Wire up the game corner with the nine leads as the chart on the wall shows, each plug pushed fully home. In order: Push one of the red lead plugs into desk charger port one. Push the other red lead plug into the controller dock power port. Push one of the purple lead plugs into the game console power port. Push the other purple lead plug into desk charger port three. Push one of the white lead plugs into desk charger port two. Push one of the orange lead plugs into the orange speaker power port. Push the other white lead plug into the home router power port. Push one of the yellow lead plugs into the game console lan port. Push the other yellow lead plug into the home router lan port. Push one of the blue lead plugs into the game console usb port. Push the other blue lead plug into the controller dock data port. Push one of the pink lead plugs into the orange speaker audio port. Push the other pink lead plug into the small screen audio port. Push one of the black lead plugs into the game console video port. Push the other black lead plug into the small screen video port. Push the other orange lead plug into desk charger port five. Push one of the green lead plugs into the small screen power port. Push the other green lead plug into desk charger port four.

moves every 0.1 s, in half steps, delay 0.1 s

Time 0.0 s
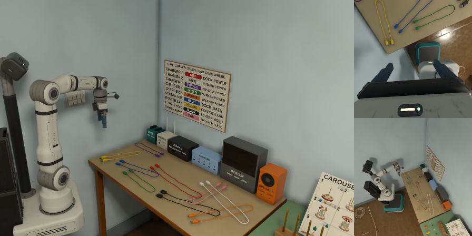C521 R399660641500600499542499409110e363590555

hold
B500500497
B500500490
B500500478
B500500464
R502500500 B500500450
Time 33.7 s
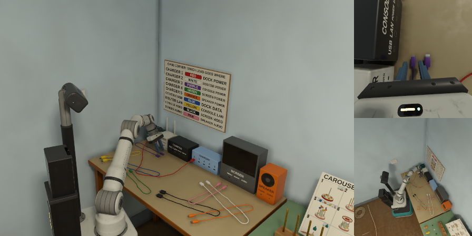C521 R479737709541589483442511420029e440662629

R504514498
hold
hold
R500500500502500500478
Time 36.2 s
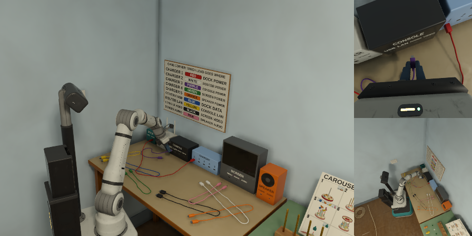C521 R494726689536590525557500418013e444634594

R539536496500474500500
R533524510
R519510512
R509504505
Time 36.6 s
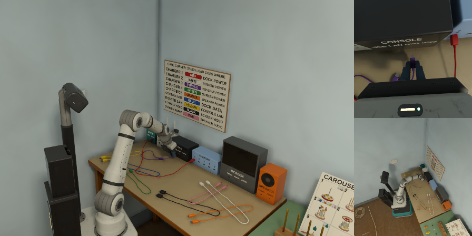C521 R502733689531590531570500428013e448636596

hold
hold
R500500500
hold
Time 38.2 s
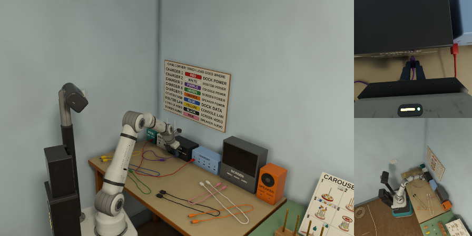C521 R506733692531590530570500429013e450638599

R509498509
R511498511
R515500514
R515500514
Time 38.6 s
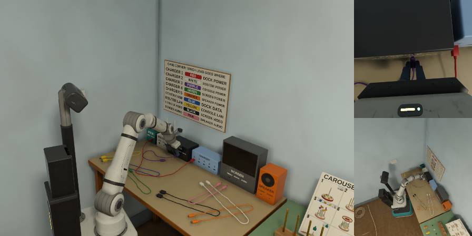C521 R506733693530591530570500429013e451639600

R513498512
hold
hold
R509498507
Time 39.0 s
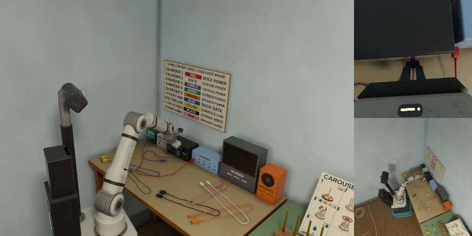C521 R507733693530591529570500429013e452640601

R506498505
R502498500
R498498498
hold
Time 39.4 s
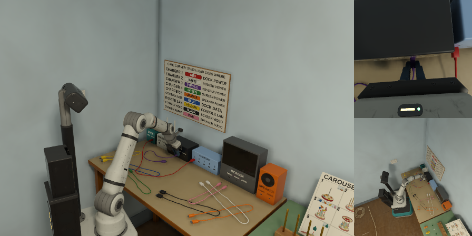C521 R507733693531590530570500429013e451639600

R498498498
hold
hold
hold
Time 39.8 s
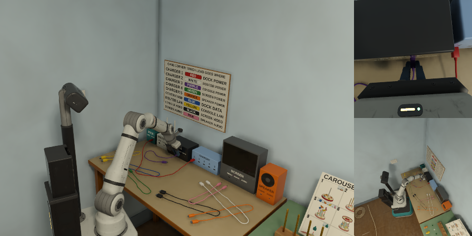C521 R507733693531590531570500429013e451639600

hold
hold
hold
hold
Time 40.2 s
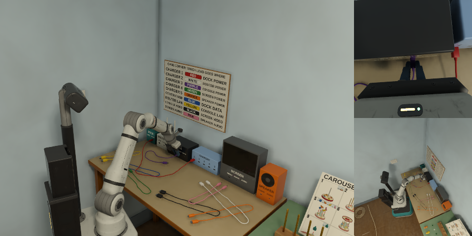C521 R507733693531590531570500429013e451639600

hold
hold
hold
hold
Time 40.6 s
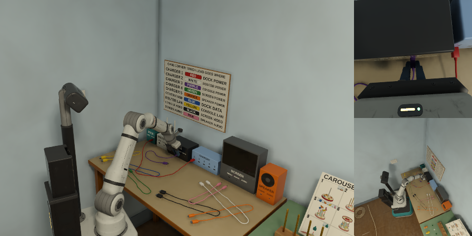C521 R507733693531590531570500429013e451639600

hold
hold
hold
hold
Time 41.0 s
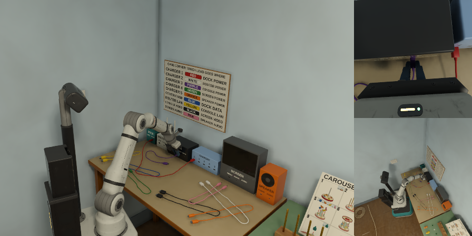C521 R507733693531590531570500429013e451639600

hold
hold
hold
hold
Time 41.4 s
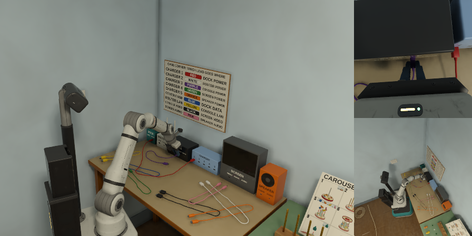C521 R507733693531590531570500429013e451639600

hold
hold
hold
hold
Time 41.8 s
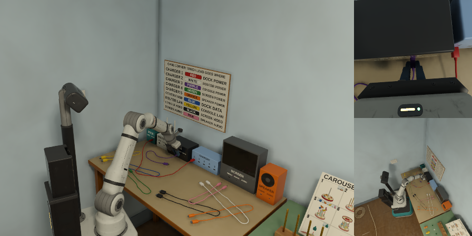C521 R507733693531590531570500429013e451639600

hold
hold
hold
R496498498500500500510
R496498498500500500509
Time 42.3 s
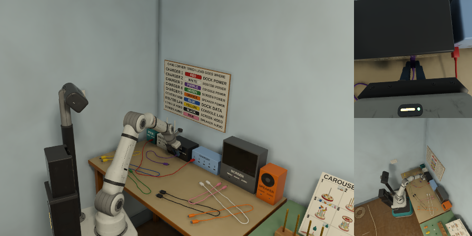C521 R507733693531590531570500429013e451639600

hold
hold
R496492496
R486470484500504500500
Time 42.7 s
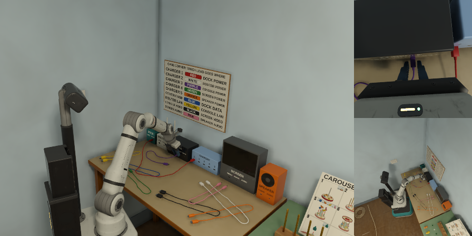C521 R506732693531590531570500429022e450638599

R473450473500512500506
R462450465500534500500
R456466461498554500500
R456484463498562500500
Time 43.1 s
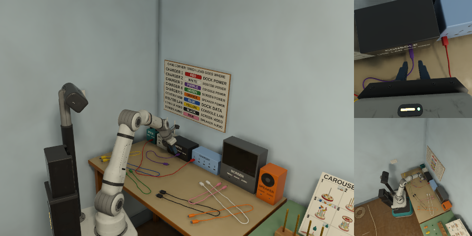C521 R499723686537590523552500415028e444633593

R460494465500566500500
R463504468500566502500
R461510467500566502500
R461522467500564500500
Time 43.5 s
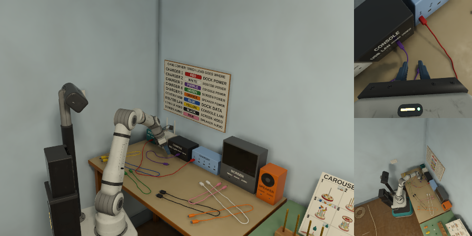C521 R491723679543590503507500400028e440633594

R465534472498558500500
R478546481498538500500
R491544493500516502500
R496528498500504502500
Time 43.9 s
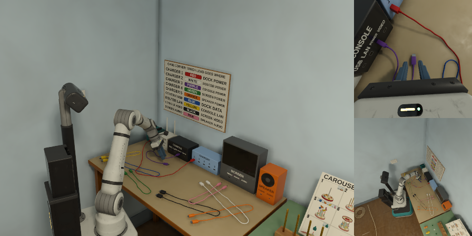C521 R486732675543590490478500402028e439636600

R498510498500502500500
R498502500
hold
hold
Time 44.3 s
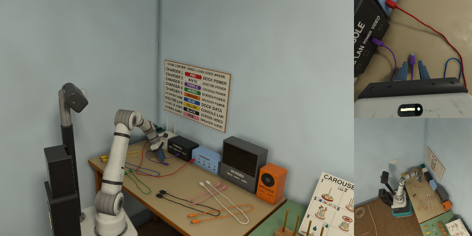C521 R485733675543590490477500403028e439636600

R506510499500510500500
R512522497500520500500
R512532499500516500500
R508530499
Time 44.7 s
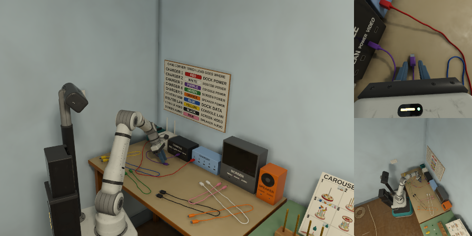C521 R487737674541590486468500405028e441639603

R504520498
R504512498
R502506498
hold
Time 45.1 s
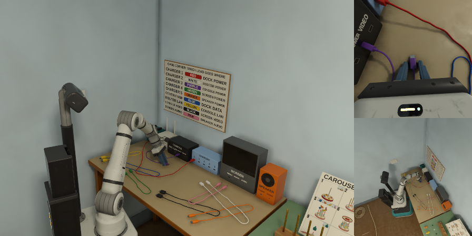C521 R488740674542590486468500405028e442639605

hold
R500502498500500500480
hold
hold
hold
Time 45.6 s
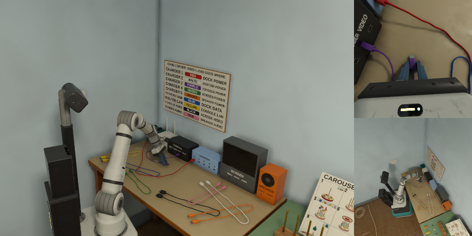C521 R488740674542590486468500405016e442639604

hold
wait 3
R508474499500496502500
R514442498500490500500
R521414492500486500500
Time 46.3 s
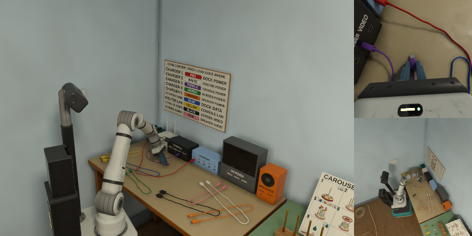C521 R489736674541590487470500405016e441637601

R527406491500480500500
R544412483500468500500
R560428473500458500500
R572458466500448500500
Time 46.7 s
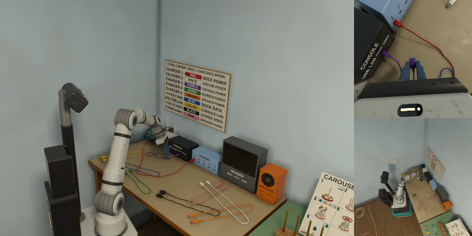C521 R497718671543590495489500401016e441631590

R581486463500442498500
R583506459500438498500
R583518457500438498500
R581524459500440498500
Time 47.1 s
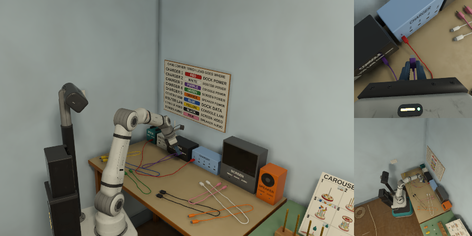C521 R514716663541590514531500405016e445628580

R579528461500442498500
R574534468500450498500
R569542476500462498500
R557552490498478500500
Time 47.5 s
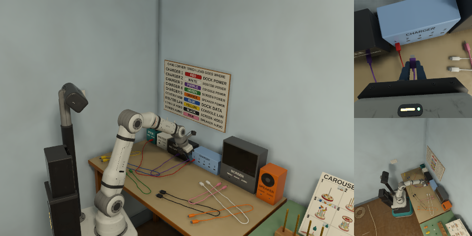C521 R530723656533590529565501424016e453630578

R544554499498490500500
R535542510
R529524513
R517510512
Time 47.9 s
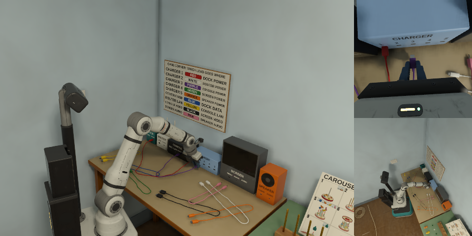C521 R539732656531590530570500429016e461635583

R507504507
R502500502
hold
hold
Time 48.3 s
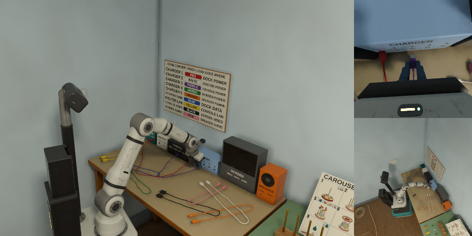C521 R541734657531590530570500428016e462635584

hold
R502498500
R506496503
R510496503
R509498505
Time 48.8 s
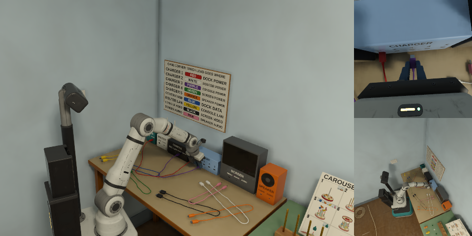C521 R542733658531590530570500428016e463636584

R507498507
R505498509
R507498509
R507500507
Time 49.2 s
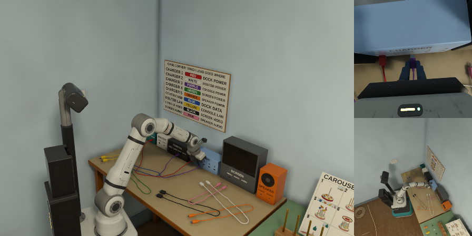C521 R544733659531590530570500428016e464637585

R507500507
R507500507
R509500507
R511500509
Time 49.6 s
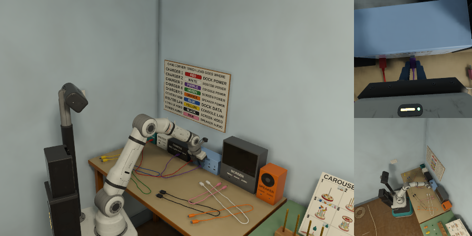C521 R545733660530590530570500429016e465638586

R513500512
R515500512
R517500514
R515500512
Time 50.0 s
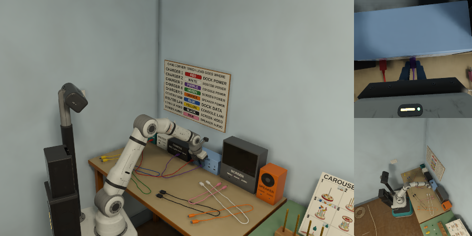C521 R546733662530591529570500429016e466639587

R515500512
hold
hold
R511500509
R507500505
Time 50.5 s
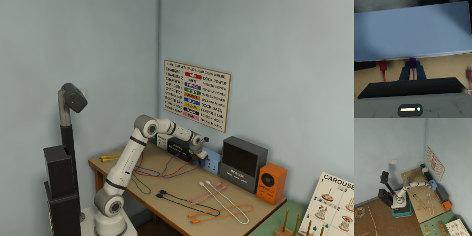C521 R546733662529591529570500429016e467639588

R504500500
R500500498
R498500498
hold
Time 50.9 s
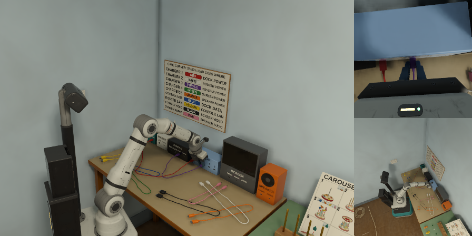C521 R546733662531590530570500429016e466638587

hold
R498498498500500500510
R498498498500500500509
hold
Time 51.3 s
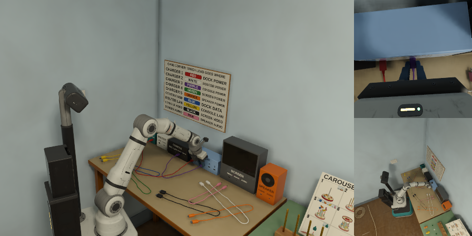C521 R546733661531590531570500429024e466638587

R500500498
R495488493
R486464484500498500500
R480448467500488500503
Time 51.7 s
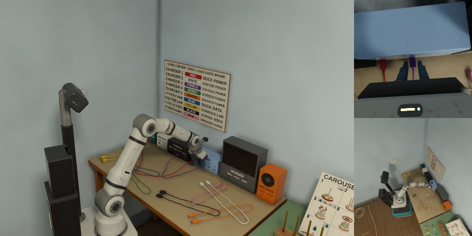C521 R544730660531590531570500429025e464636585

R484452448500468500500
R491468437500452500500
R499484436500444500500
R503496438498440500500
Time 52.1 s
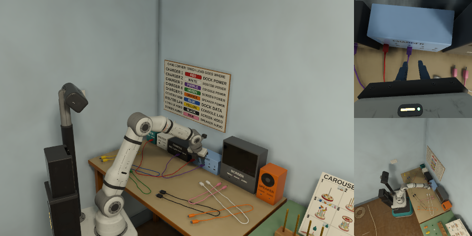C521 R542722648520590539588500453028e460632575

R505500436500438500500
R505500436500438500500
R505500436500438500500
R503502436498440500500
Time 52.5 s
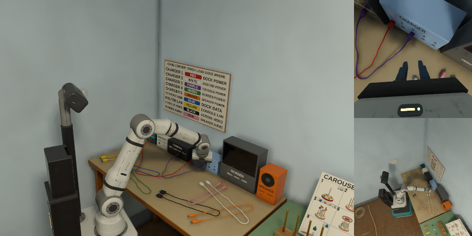C521 R543722634501590544600500497028e465632570

R504502432498440500500
R504512434500440500500
R505530438500444500500
R503544452500458500500
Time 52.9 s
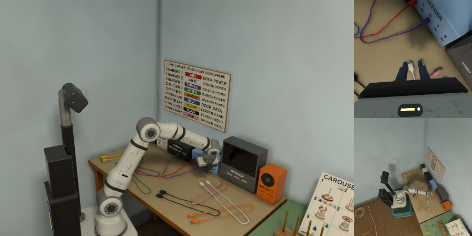C521 R544725620483590540592500538028e473636567

R503546476500478500500
R499536492498492500500
R500520498
R500506500
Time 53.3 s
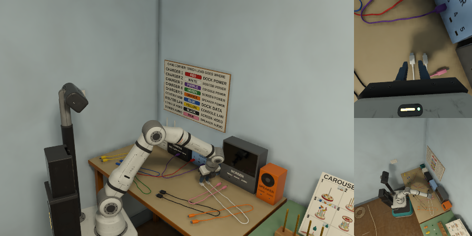C521 R545733617479590538588501548028e477638568

hold
hold
hold
R496510504500498500500
R491524507500496500500
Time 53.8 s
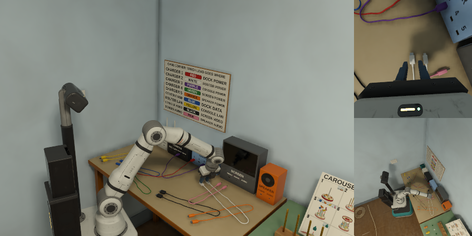C521 R545733617479590538588500548028e478638568

R491530509500496500500
R493528507
R498520504
R500512502
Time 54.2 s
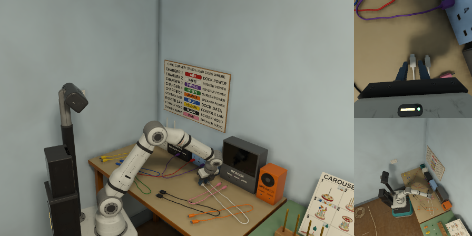C521 R543739619478590537587500550028e479640569

R500506500
hold
R500500500500500500480
hold
hold
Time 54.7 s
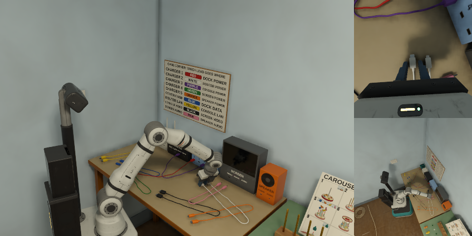C521 R543740619478590537587501550028e480640569

hold
hold
hold
hold
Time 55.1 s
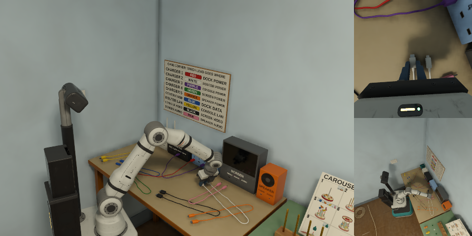C521 R543740619478590537587501550016e480640569

hold
R496472514500512498500
R493446527500528498500
R485434545500544500500
R482444554502556502500
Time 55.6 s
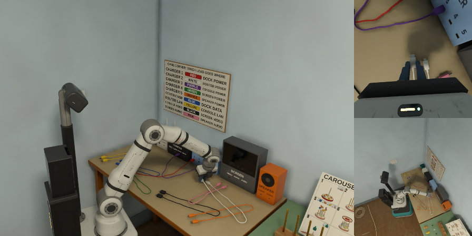C521 R541731624486590541594500533016e472636569

R479458560502562500500
R477472560502562500500
R477484560500562500500
R477490560500564500500
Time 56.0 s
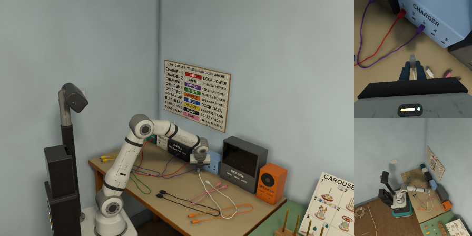C521 R537725637505590543599500488016e461631570

R475494560500564500500
R475498560502562500500
R477506562502562500500
R479512564502558502500
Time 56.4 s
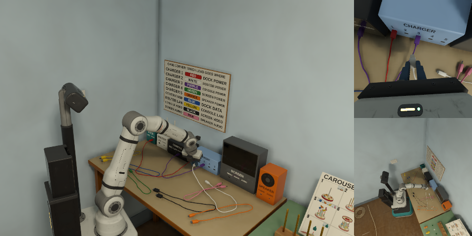C521 R532725650524590536584500445016e454629574

R489528561500542502500
R500542554500524500500
R511538544502510500500
R516524534502504500500
